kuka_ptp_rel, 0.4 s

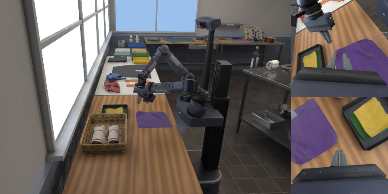R joints -1 43 20 97 -27 36 -30, 515 -27 76, 16 34 -93, 90 -43 0, 3. L joints 47 45 65 104 -25 48 -96, 465 97 141, 6 -67 -74, -87 33 -37, 21. Torso joints 490. Base. Camera 616 1813 905, -8 -92 -39, -100 8 2

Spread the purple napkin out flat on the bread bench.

R: GRIP(6.4)
L: PTP_REL {A1 -5.57, A2 -4.00, A3 -5.06, A4 -3.56, A5 -16.05, A6 15.36, A7 7.39}
